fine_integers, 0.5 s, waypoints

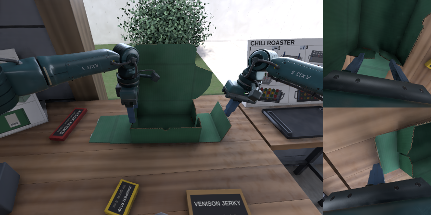R 563 -247 75, 1 26 -97, -1 97 26, 0. L 558 102 84, 1 0 -100, -100 -2 -1, 73. Base. Camera 114 -1 448, 79 0 -61, 0 -100 0
56274,-24699,7533,-85,31076,4067,0,55827,10165,8399,-22391,21948,-58,7291,0,0,0

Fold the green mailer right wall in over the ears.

56373,-22854,2102,-95,31183,3242,0,55711,10256,7113,-22406,21977,76,7380,-6,-4,-3
